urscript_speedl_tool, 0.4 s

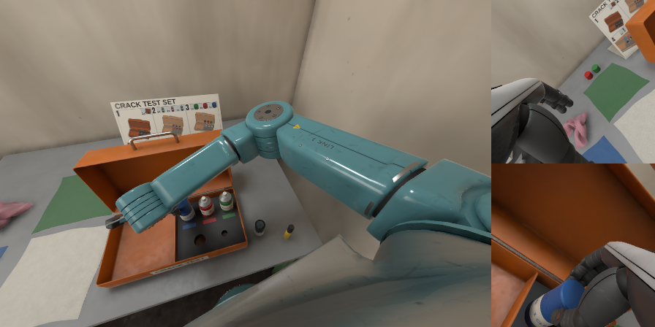R -203 464 243, 1 100 2, -10 -2 100, 36, tips 16 20 124, 21 70 125, 4 71 125. L -687 214 4, 0 100 0, 19 0 -98, 96, tips 15 12 123, 21 -106 124, 4 -106 125. Base. Head -26 49. Camera 1407, 0 75 66, 100 0 0

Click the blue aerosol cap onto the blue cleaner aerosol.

speedl(in_tool([-0.002, -0.002, 0.006, 0.00, 0.00, 0.00]), a=5) # right
rq_move(201) # right
set_thumb([0.000, 0.000, 0.000]) # right
set_index([0.000, 0.000, 0.000]) # right
set_middle([0.000, 0.000, 0.000]) # right
speedl(in_tool([0.000, 0.000, 0.000, 0.00, 0.00, 0.00]), a=5) # left
rq_move(0) # left
set_thumb([0.000, 0.000, 0.000]) # left
set_index([0.000, 0.000, 0.000]) # left
set_middle([0.000, 0.000, 0.000]) # left
set_base([0.000, 0.000, 0.000])
set_head([0.00, 0.00])
